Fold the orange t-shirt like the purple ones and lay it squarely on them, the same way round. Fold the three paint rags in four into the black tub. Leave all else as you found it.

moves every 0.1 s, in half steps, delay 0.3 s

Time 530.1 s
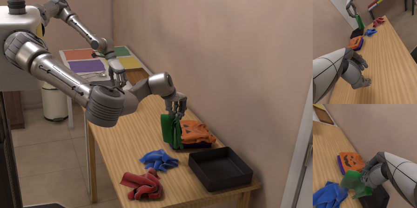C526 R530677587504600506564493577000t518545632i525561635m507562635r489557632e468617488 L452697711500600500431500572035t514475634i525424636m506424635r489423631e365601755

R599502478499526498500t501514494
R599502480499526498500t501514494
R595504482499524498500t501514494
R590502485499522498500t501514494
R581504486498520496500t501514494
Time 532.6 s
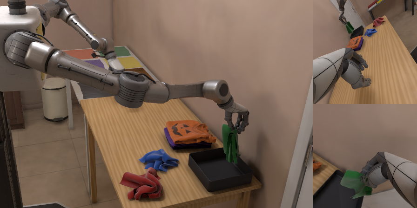C526 R590683575505600502593495535000t518545632i525561635m507562635r489557632e485620526 L452697711500600500431500572035t514475634i525424636m506424635r489423631e365601755

Rt501514494
Rt501514494
Rt501514494
Rt501514494
R492498498t501514494 B501500500
R486498496t501514494e499496494 B504500500
R482500492t501514494 B508500500
R479500491t501514494 B510500500
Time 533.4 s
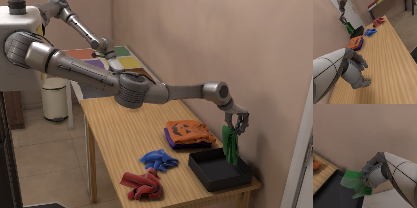C526 R590684575505600502593495535000t518545632i525561635m507562635r489557632e485621527 L452697711500600500431500572035t514475634i525424636m506424635r489423631e365601755

R476502493t501514494 B512500500
R473498492t501514494 B514500500
R468496492t501514494 B514500500
R468498492t501514494 B514500500
R470498491t501514494 B513500500
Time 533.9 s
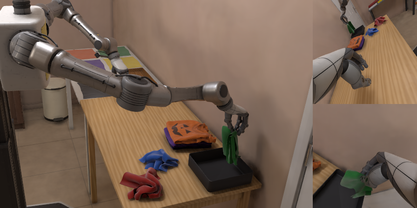C526 R590684575505600501593495535000t518545632i525561635m507562635r489557632e487621521 L457697712500600500431500572035t514475634i525424636m506424635r489423631e369601756

R476498493t501514494 B511500500
R481496494t501514494 B509500500
R484496495t501514494 B507500500
Rt501514494
Rt501514494
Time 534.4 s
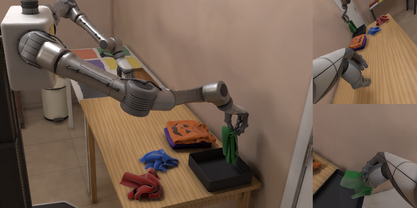C526 R590684575505600502594495535000t518545632i525561635m507562635r489557632e491622514 L464697714500600500431500572035t514475634i525424636m506424635r489423631e376601757

Rt501514494
Rt501514494
Rt501514494
Rt501514494
Rt501514494
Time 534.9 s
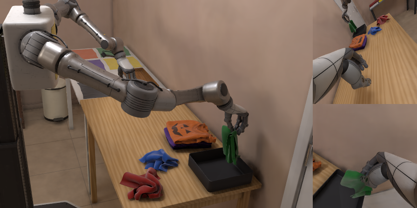C526 R590684575505600502593495535000t518545632i525561635m507562635r489557632e492622512 L465697714500600500431500572035t514475634i525424636m506424635r489423631e378601758

Rt501514494
Rt501514494
R496498497t501514494
Rt501514494
Rt501514494
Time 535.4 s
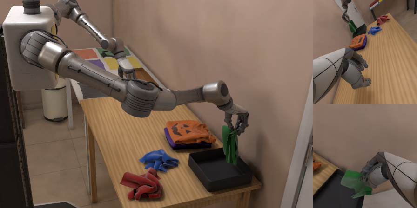C526 R590684575505600502593495535000t518545632i525561635m507562635r489557632e492622513 L465697714500600500431500572035t514475634i525424636m506424635r489423631e378601758

Rt501514494
Rt501514494
R491496496t501514494
R476494490t501514494
R464494483t501514494
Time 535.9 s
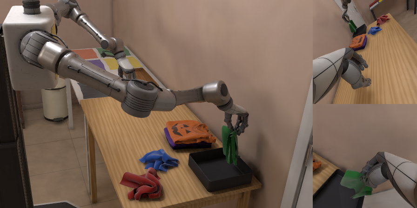C526 R590684575505600502593495535000t518545632i525561635m507562635r489557632e492622513 L465697714500600500431500572035t514475634i525424636m506424635r489423631e378601758

R453494480t501514494
R445496475t501514494
R440494473t501514494
R436496471t501514494
R433496473t501514494
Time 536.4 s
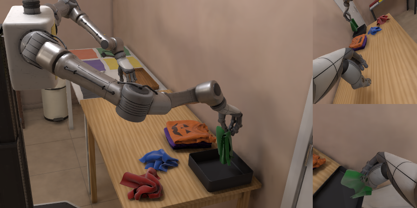C526 R582683571505600502593494535000t518545632i525561635m507562635r489557632e488622505 L465697714500600500431500572035t514475634i525424636m506424635r489423631e378601758

R433496473t501514494e470488453
R435496472t501514494
R438496474t501514494
R442498477t501514494
R447502479t501514494
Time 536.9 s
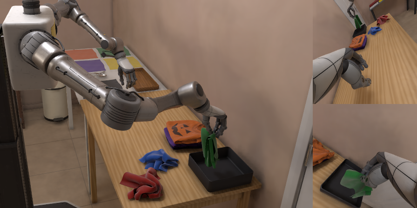C526 R564682564506600502594494535000t518545632i525561635m507562635r489557632e479621490 L465697714500600500431500572035t514475634i525424636m506424635r489423631e378601758

R451506481t501514494
R454510482t501514494
R454516482t501514494
R460520485t501514494
R471524488t501514494
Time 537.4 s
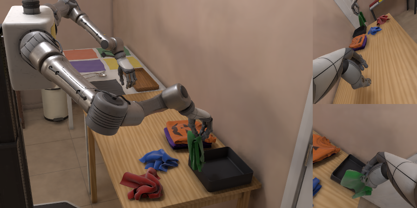C526 R550683558505600502593494535000t518545632i525561635m507562635r489557632e470619479 L465697714500600500431500572035t514475634i525424636m506424635r489423631e378601758

R485526492t501514494
R496530497t501514495
R504534503t501514494
R506538503t501514494e509522516
R511536503t501514494
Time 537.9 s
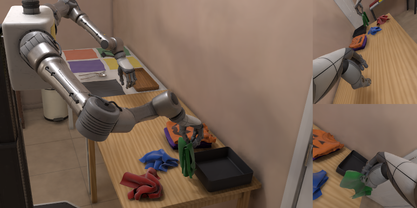C526 R543689555505600502593495535000t518545632i525561635m507562635r489557632e464621475 L465697714500600500431500572035t514475634i525424636m506424635r489423631e378601758

R512532505t501514494
R512530505t501514494
R516524505t501514494
R520520507t501514494
R523518508t501514494
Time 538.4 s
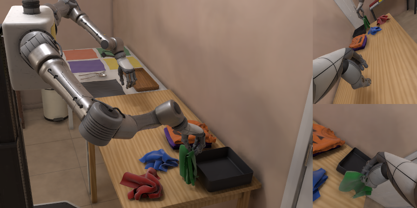C526 R546699557505600502593495535000t518545632i525561635m507562635r489557632e466627478 L465697714500600500431500572035t514475634i525424636m506424635r489423631e378601758

R525516509t501514494
R528514510t501514494
R529514512t501514494
R529514512t501514494
R529514512t501514494
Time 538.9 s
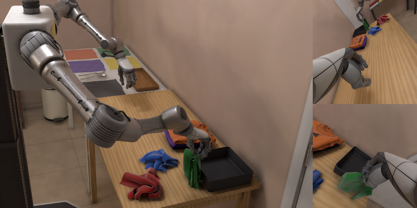C526 R552705559504600502593495535000t518545632i525561635m507562635r489557632e469632484 L465697714500600500431500572035t514475634i525424636m506424635r489423631e378601758

R528514510t501514494
R527516508t501514494
R526520511t501514494
R528522510t501514495
R528524510t501514495
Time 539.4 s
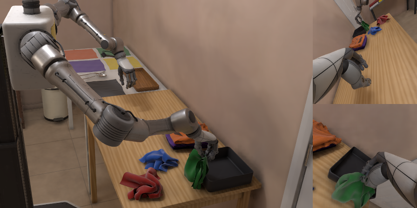C526 R561710562504600502593495535000t518545632i525561635m507562635r489557632e473636491 L465697714500600500431500572035t514475634i525424636m506424635r489423631e378601758

R526524511t501514494
R524522510t501514494
R520518507t501514494
R514512504t501514494
R507506501t501514494e510500515
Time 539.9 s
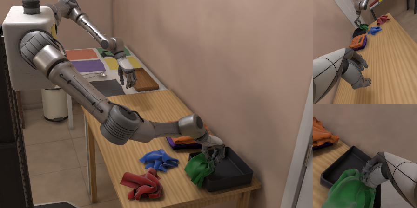C526 R569717565504600502593495535000t518545632i525561635m507562635r489557632e478640500 L465697714500600500431500572035t514475634i525424636m506424635r489423631e378601758

R503502501t501514494
Rt501514494
R497498499t501514494
Rt501514494
Rt501514494
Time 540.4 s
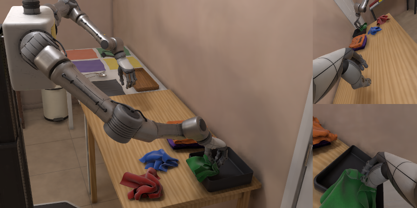C526 R572720566505600502594495535000t518545632i525561635m507562635r489557632e480641504 L465697714500600500431500572035t514475634i525424636m506424635r489423631e378601758

Rt501514495
R500500500t501514495
Rt501514494
Rt501514494
Rt501514494
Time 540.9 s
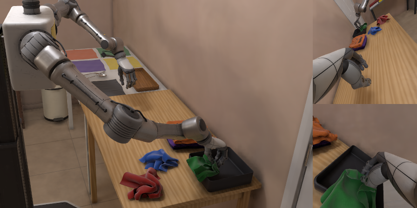C526 R572720566505600502593495535000t518545632i525561635m507562635r489557632e480641504 L465697714500600500431500572035t514475634i525424636m506424635r489423631e378601758

Rt501514494
Rt501514494
R503498501499500503500t501514494
R505500502498500508500t501514494
R508500502497500511500t501514494
R511500503495500512500t501514494
R514502504492500515500t501514494
R516500505493500517500t501514494
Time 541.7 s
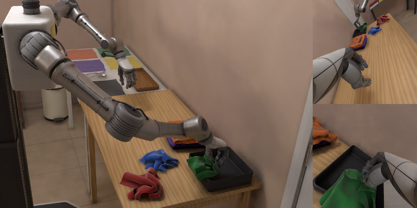C526 R573720567502600501594498535000t518545632i525561635m507562635r489557632e482640506 L465697714500600500431500572035t514475634i525424636m506424635r489423631e378601758

R516502505493500517500t501514494
R515500506493500517500t501514494
R512498505492500515500t501514494
R511498503493500513500t501515494
R506500503496500509500t501515494
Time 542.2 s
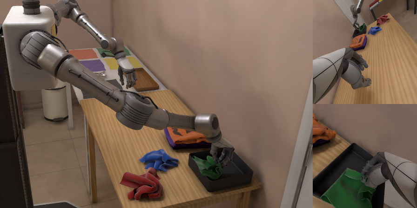C526 R576721568488599496593513535000t518545632i525561635m507562635r489557632e489635517 L465697714500600500431500572035t514475634i525424636m506424635r489423631e378601758

R504498503497500506500t501515494
R502498499t501515494
Rt501515494
Rt501515494
Rt501515494
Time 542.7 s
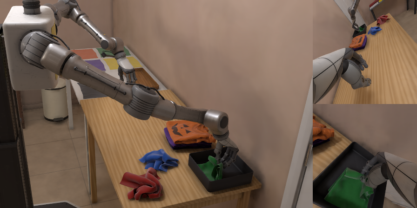C526 R579722569476597491590525534000t518545632i525561635m507562635r489557632e493633530 L465697714500600500431500572035t514475634i525424636m506424635r489423631e378601758

Rt501515494
Rt501515494
R495498498t501515494
Rt501515494
Rt501515494
Rt501515494
Rt501515494
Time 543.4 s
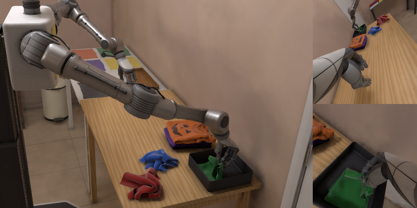C526 R579722569476597491590526534000t518545632i525561635m507562635r489557632e493633531 L465697714500600500431500572035t514475634i525424636m506424635r489423631e378601758

Rt501515494
Rt501515494 B503500500
Rt501515494 B513501500
Rt501515494 B523503500
Rt501515494 B528504500
Rt501515494 B526503500
Rt501515494 B516502500
R489490492500500500500t501515494
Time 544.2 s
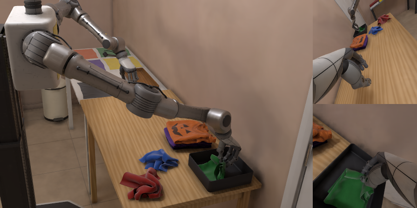C526 R583721571477597491591525534000t518545632i525561635m507562635r489557632e498633533 L469697716501600500431500572035t514475634i525424636m506424635r489423631e383601760

R484486491t501515494
Rt501515494
Rt501515494
Rt501515494
Rt501515494
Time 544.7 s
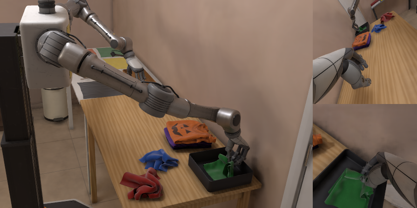C526 R591721573476597491590526534000t518545633i525561635m507562635r489557632e505632534 L476697719500600500431500572035t514475634i525424636m506424635r489423631e389600762

Rt501515494
Rt501515494
Rt501515494
Rt501515494
Rt501515494
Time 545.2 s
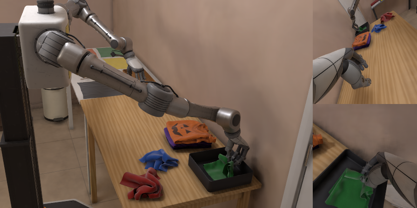C526 R591722574476596491590526534000t518545633i525561635m507562635r489557632e505633535 L477698719500600500431500572035t514475634i525424636m506424635r489423631e389601762

Rt501515494
Rt501515494
Rt501515494
Rt501515494
R496498497502500495500t501515494
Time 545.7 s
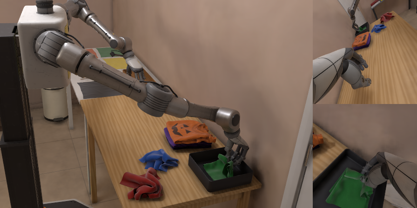C526 R591722574476597491590526534000t518545633i525561635m507562635r489557632e505633535 L477697719500600500431500572035t514475634i525424636m506424635r489423631e389601762

R496498497504500491500t501515494
R495500496505500488500t501515494
R494500497506500485500t501515494
R493502495506500485500t501515494
R495500498508500485500t501515494
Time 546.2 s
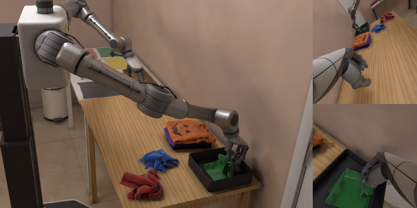C526 R591722574479597492591523534000t518545633i525561635m507562635r489557632e504633532 L476697719500600500431500572035t514475634i525424636m506424635r489423631e389601762

R495502498508500485500t501514494
R495504498506500485500t501514494
R496508497506500485500t501514494
R497510499508500485500t501514494
R497510499508500485500t501514494
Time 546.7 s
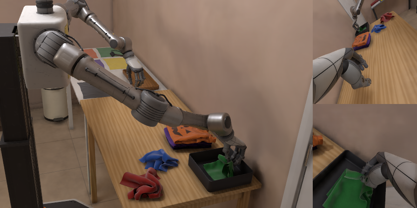C526 R590722574493600497593508535000t518545632i525561635m507562635r489557632e500636523 L476697719500600500431500572035t514475634i525424636m506424635r489423631e389601762

R497512499506500485500t501514494
R497510499507500487500t501514494
R497510499505500488500t501514494
R499506498502500492500t501514494
R499506498502500495500t501514494
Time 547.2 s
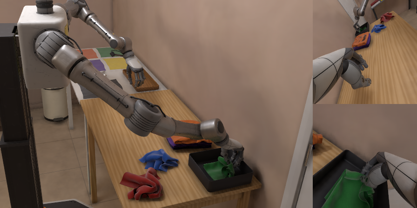C526 R591725574506600502593494535000t518545632i525561635m507562635r489557632e495644519 L476697719500600500431500572035t514475634i525424636m506424635r489423631e389601762

R497502499503500496500t501514494
Rt501514494
Rt501514494
Rt501514494
Rt501514494
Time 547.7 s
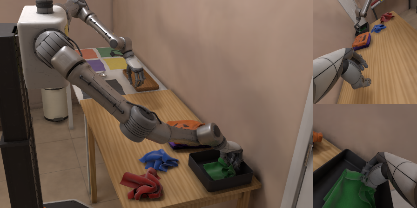C526 R591727574513599505593486535000t518545632i525561635m507562635r489557632e491649519 L477697719500600500431500572035t514475634i525424636m506424635r489423631e389601762

Rt501514494
R500498500t501514494
Rt501514495
Rt501514495
R499498498t501514494
Rt501514494
Rt501514494
Rt501514494
R496496497t501511496i499492497m499495498r500501500
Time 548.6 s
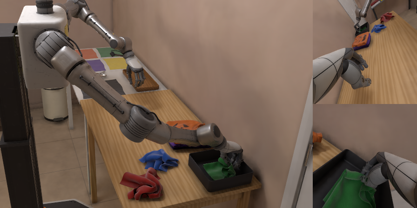C526 R592727574513599505593486535000t518545632i525561635m507562635r489557632e491649519 L477697719500600500431500572035t514475634i525424636m506424635r489423631e389601762

R494496497t500503500i499496499m499497499r500503500
R491496496t498492502i500504500m500503500r500509500e504494498
R491496496t499494502i500501500m500501500r500505500
R492494498t498490501i501505500m500504500r500506500
R491496496t499497500i500501500m501500500r500501500
R493494495t499496500i500503500m500503500r500503500
R494494497499500498500t500499500i500501500m500501500r500501500
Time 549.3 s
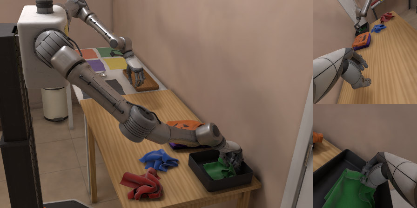C526 R590726574513599505593486535007t517540634i525563635m506564635r489564632e491648517 L477697719500600500431500572035t514475634i525424636m506424635r489423631e389601762

R494492497501500497500t499496500i500504500m500504500r500504500
R492492498503500496500t500499500i500501500m500501500r500501500
R492492498503500496500t499497500i500504500m500503500r500504500
R491494496502500495500t500499500i500501500m500501500r500501500
R494494497502500495500t499496500i500504500m500504500r500504500
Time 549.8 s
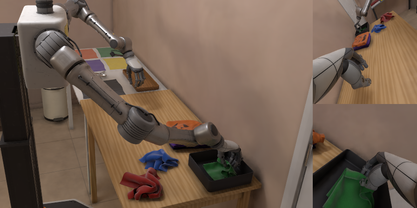C526 R589725573514599505592485535016t516534634i525566635m507567635r489567632e490648515 L477697719500600500431500572035t514475634i525424636m506424635r489423631e389601762

R494494497503500496500t500499500i500501500m500501500r500500499
R495494498503500496500t499497500i500503500m500504500r500503500
Rt499494500i500506500m500506500r500506500
R496498497501500497500t499491500i500509500m500509500r500509500
Rm500506500
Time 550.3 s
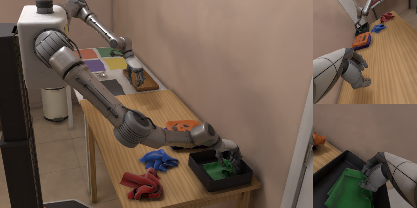C526 R588724573518598507592481535024t515531634i525571635m507571635r489571631e487651512 L476697719500600500431500572035t514475634i525424636m506424635r489423631e389601762

hold
hold
hold
R497488499498500501500i500499500
R496478497499500503500t500501500m500499500r500499500
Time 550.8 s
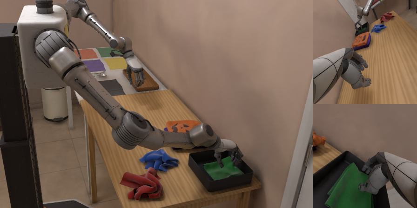C526 R587723573520598508591479535042t514522634i525580635m507579635r489580631e485652512 L477697719500600500431500572035t514475634i525424636m506424635r489423631e389601762

R493470495500500504500
R490464494498500505500t500502500
R488460495498500505500t500501500i500499500
R488460495498500505500t500501500m500499500r500499500
R485464494498500505500
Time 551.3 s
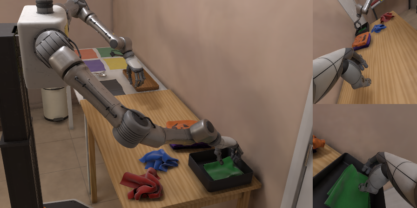C526 R586719572517598507592481535040t514522634i525579635m507579635r489579631e486649509 L477697719500600500431500572035t514475634i525424636m506424635r489423631e389601762

R485466497498498505500
R480472497498498505500i500499500
R476476497497498504500
R468478499497496504500e501474481
R461478499498494505500t500501500m500499500r500499500
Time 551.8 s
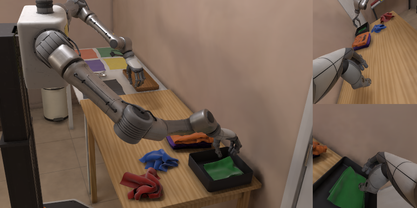C526 R583709571513599505592486535038t514524634i525578635m507578635r489578631e488641503 L476697719500600500431500572035t514475634i525424636m506424635r489423631e389601762

R453478501498492505500
R447480499498492505500
R443480499498490505500
R437482502498490505500
R436482503498488505500i500499500
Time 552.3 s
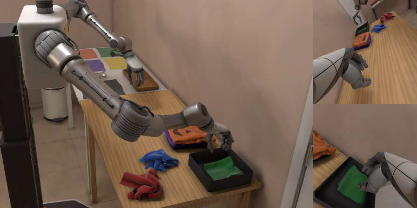C526 R573704571509599503591490540037t514524634i525577635m507577635r489577631e487634497 L477697719500600500431500572035t514475634i525424636m506424635r489423631e389601762

R436482503498488505500
R434484504498488505500
R434484504498488505500t500501500
R436484503497488504500e491474480
R437486502497488504500
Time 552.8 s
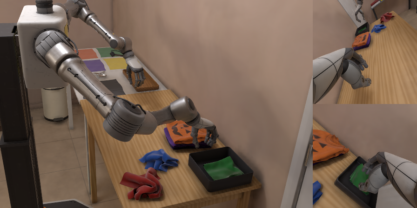C526 R556699572505600502587494549036t514524634i525576635m507577635r489577631e482629488 L476697719500600500431500572035t514475634i525424636m506424635r489423631e389601762

R441488505498488505500
R447490504500490504500
R454492503499492503500
R460494501499492503500
R467496502499494503500
